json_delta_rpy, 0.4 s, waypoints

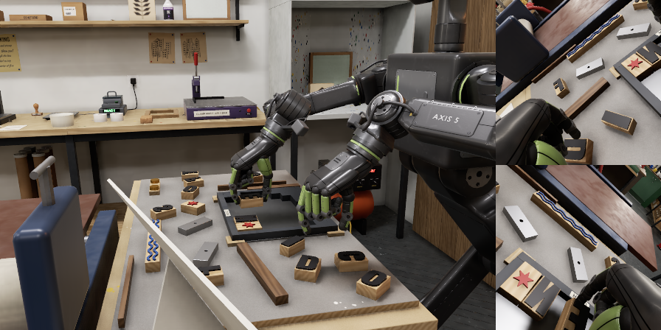R 492 18 69, 0 -1 -100, 100 4 0, 30, tips 15 16 124, 15 76 125, 6 45 63, -10 42 56, -22 42 51. L 398 240 85, 0 -1 -100, -100 0 0, 34, tips 15 -13 124, 15 -80 125, 6 -43 74, -10 -40 66, -21 -39 60. Base. Camera 656 906 386, -17 -95 -26, -98 18 -2

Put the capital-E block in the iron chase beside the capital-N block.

{"right": {"position": {"x": -0.1, "y": 11.0, "z": -6.1}, "rotation": {"roll": 0.0, "pitch": 0.1, "yaw": -2.2}, "grip": 0.16, "thumb": {"thumb_x": 1.0, "thumb_y": 14.7, "thumb_z": -2.3}, "index": {"index_x": 1.7, "index_y": -14.4, "index_z": -2.1}, "middle": {"middle_x": 0.0, "middle_y": 0.1, "middle_z": 0.0}, "ring": {"ring_x": -0.2, "ring_y": 0.2, "ring_z": -0.4}, "little": {"little_x": 0.5, "little_y": -0.7, "little_z": -0.3}}, "left": {"position": {"x": 0.0, "y": -1.4, "z": 0.4}, "grip": 0.36, "thumb": {"thumb_x": -0.3, "thumb_y": 0.7, "thumb_z": 0.0}, "index": {"index_x": 0.1, "index_y": 0.7, "index_z": 0.0}, "middle": {"middle_x": 0.0, "middle_y": 0.0, "middle_z": -0.1}, "ring": {"ring_x": 0.0, "ring_y": -0.1, "ring_z": 0.0}, "little": {"little_x": 0.2, "little_y": 0.1, "little_z": 0.1}}, "base": {"forward": -0.1, "left": 0.5, "turn_left": 0.0}}
